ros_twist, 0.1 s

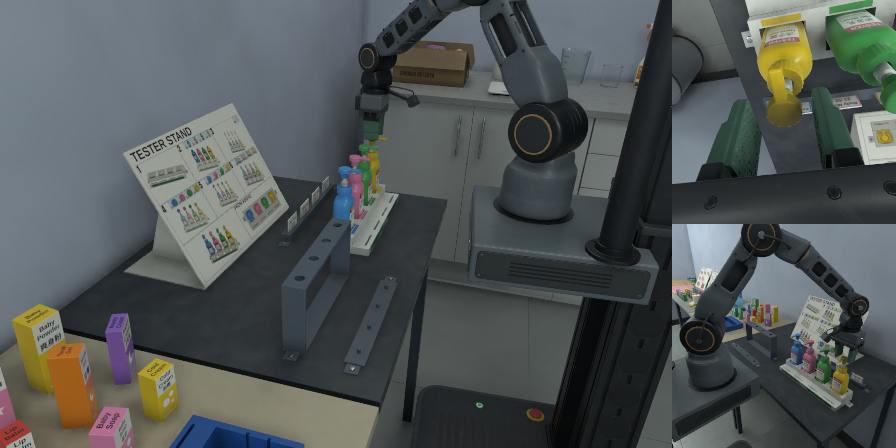R 440 -266 195, 0 0 -100, 6 100 0, 42. Base. Camera 229 1121 609, 19 -88 -44, -97 -22 2

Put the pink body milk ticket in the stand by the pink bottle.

twist: {linear: {x: 0.011, y: 0.010, z: 0.117}, angular: {x: -0.01, y: -0.01, z: 0.26}}
gripper: {position: 0.042}
cmd_vel: {linear: {x: 0.000, y: 0.000}, angular: {z: 0.00}}
